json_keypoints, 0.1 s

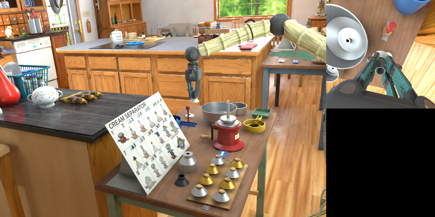R 866 -306 153, 0 -1 -100, 100 4 0, 18. Base. Camera 206 1205 668, 47 -82 -34, -88 -48 -7
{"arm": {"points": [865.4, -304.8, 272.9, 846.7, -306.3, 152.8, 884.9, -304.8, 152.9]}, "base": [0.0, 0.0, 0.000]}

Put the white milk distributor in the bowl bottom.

{"arm": {"points": [838.8, -264.9, 297.4, 823.6, -265.8, 177.5, 852.9, -264.7, 177.3]}}
